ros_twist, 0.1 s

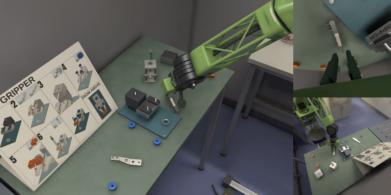R 1025 -81 45, 33 -35 -88, 72 69 0, 24. Base. Camera 821 670 844, 26 -63 -73, -93 -36 -1

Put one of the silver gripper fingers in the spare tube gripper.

twist: {linear: {x: 0.003, y: 0.004, z: -0.073}, angular: {x: 0.00, y: 0.00, z: -0.04}}
gripper: {position: 0.024}
cmd_vel: {linear: {x: 0.000, y: 0.000}, angular: {z: 0.00}}
